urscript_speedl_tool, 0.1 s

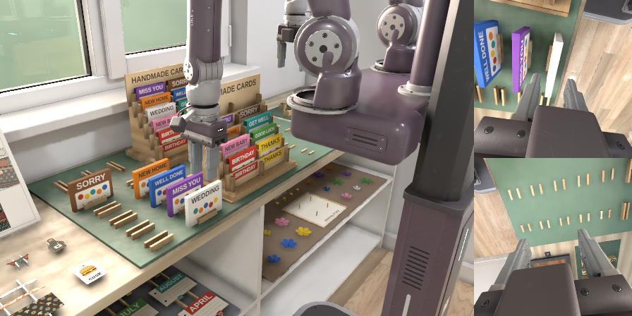R 176 268 1297, -1 100 0, -76 0 65, 70. L -70 401 809, -2 100 -2, 76 0 -65, 36. Base. Camera 1289, 0 42 91, 100 -1 0

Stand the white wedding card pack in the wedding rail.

speedl(in_tool([-0.002, 0.004, 0.002, 0.00, 0.00, 0.00]), a=5) # right
rq_move(65) # right
speedl(in_tool([0.000, 0.000, 0.000, 0.00, 0.00, 0.00]), a=5) # left
rq_move(158) # left
set_base([0.000, 0.000, 0.00])
